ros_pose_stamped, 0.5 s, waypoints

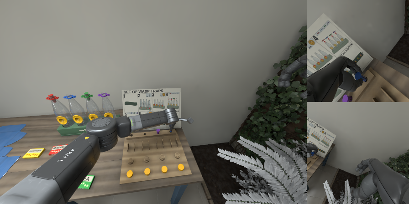R 378 -441 481, 0 0 -100, 100 -8 0, 52, tips 15 13 124, 24 80 125, 7 80 125, -10 40 66, -21 39 59. L 567 -123 79, 0 0 -100, -98 22 0, 9, tips 15 -35 124, 24 -59 125, 6 -59 125, -10 -41 57, -22 -41 51. Base. Head 0 36. Camera 83 -4 645, 81 0 -59, 0 -100 0
right_pose: {position: {x: 0.3784, y: -0.4412, z: 0.4811}, orientation: {x: -0.736, y: -0.677, z: 0.000, w: 0.001}}
right_gripper: {position: 0.0518}
right_thumb: {thumb_x: 0.0154, thumb_y: 0.0133, thumb_z: 0.1243}
right_index: {index_x: 0.0242, index_y: 0.0803, index_z: 0.1252}
right_middle: {middle_x: 0.0067, middle_y: 0.0801, middle_z: 0.1252}
right_ring: {ring_x: -0.0098, ring_y: 0.0404, ring_z: 0.0662}
right_little: {little_x: -0.0210, little_y: 0.0394, little_z: 0.0593}
left_pose: {position: {x: 0.5674, y: -0.1227, z: 0.0791}, orientation: {x: -0.625, y: 0.780, z: 0.000, w: 0.001}}
left_gripper: {position: 0.0095}
left_thumb: {thumb_x: 0.0152, thumb_y: -0.0347, thumb_z: 0.1239}
left_index: {index_x: 0.0238, index_y: -0.0593, index_z: 0.1253}
left_middle: {middle_x: 0.0063, middle_y: -0.0590, middle_z: 0.1249}
left_ring: {ring_x: -0.0097, ring_y: -0.0407, ring_z: 0.0568}
left_little: {little_x: -0.0216, little_y: -0.0409, little_z: 0.0514}
base: {forward: 0.0000, left: 0.0000, turn_left: 0.000}
head: {pan: 0.002, tilt: 0.627}

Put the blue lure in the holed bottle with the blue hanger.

right_pose: {position: {x: 0.3782, y: -0.4410, z: 0.4810}, orientation: {x: -0.736, y: -0.677, z: 0.000, w: 0.001}}
right_gripper: {position: 0.0517}
right_thumb: {thumb_x: 0.0155, thumb_y: 0.0134, thumb_z: 0.1243}
right_ring: {ring_x: -0.0098, ring_y: 0.0404, ring_z: 0.0663}
right_little: {little_x: -0.0214, little_y: 0.0394, little_z: 0.0586}
left_pose: {position: {x: 0.5739, y: -0.0646, z: 0.1824}, orientation: {x: -0.657, y: 0.754, z: -0.002, w: 0.002}}
left_gripper: {position: 0.0000}
left_thumb: {thumb_x: 0.0152, thumb_y: -0.0403, thumb_z: 0.1228}
left_index: {index_x: 0.0228, index_y: -0.0563, index_z: 0.1243}
left_middle: {middle_x: 0.0062, middle_y: -0.0569, middle_z: 0.1238}
left_ring: {ring_x: -0.0105, ring_y: -0.0425, ring_z: 0.0561}
left_little: {little_x: -0.0217, little_y: -0.0412, little_z: 0.0522}
head: {pan: 0.004, tilt: 0.629}
